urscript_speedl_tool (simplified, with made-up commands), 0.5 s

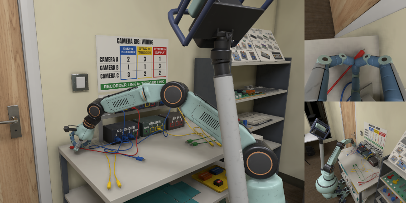R -366 433 1035, -52 83 23, -3 -28 96, 2, tips 0 -10 132, 7 4 129, -8 6 133. Base. Camera 1296, 0 20 98, 100 0 0

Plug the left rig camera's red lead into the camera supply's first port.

speedl(in_tool([0.022, 0.013, -0.039, 0.00, 0.00, 0.00]), a=5)
rq_move(255)
set_thumb([0.000, -0.001, 0.002])
set_index([0.003, 0.001, 0.003])
set_middle([0.000, 0.000, 0.003])
set_base([0.000, 0.000, 0.000])
